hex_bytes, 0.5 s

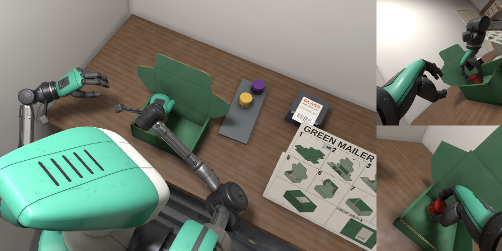R -53 1039 672, 3 99 12, 24 -13 96, 40, tips 15 25 124, 24 78 125, 6 82 125, -10 42 56, -22 42 51. L -238 951 709, 78 57 27, -54 83 -18, 37, tips 15 -21 124, 24 -73 125, 6 -72 125, -10 -40 66, -22 -39 60. Base. Camera 1124, 4 85 52, 100 -5 0

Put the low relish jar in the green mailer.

7FC7BA9DF800800800BD98008008008008008008008008008008008008008008008008008008008008009E1800800800800800800800800800800800800800800800800800800
